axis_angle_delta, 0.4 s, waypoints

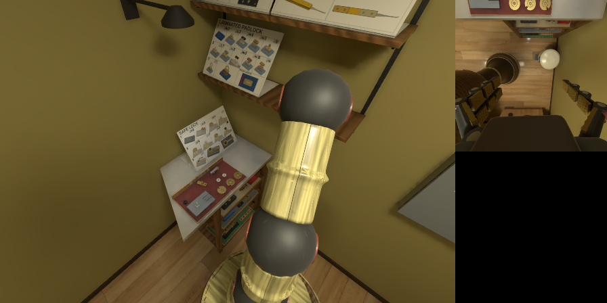R 214 -476 348, 0 0 -100, 0 -100 0, 132. Base. Camera 24 121 1084, 45 -54 -71, -77 -64 0

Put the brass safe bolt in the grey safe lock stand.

position: 0.1 0.1 0.0; rotation: -0.99 0.15 -0.04 0.1
base: 5.2 0.2 12.5
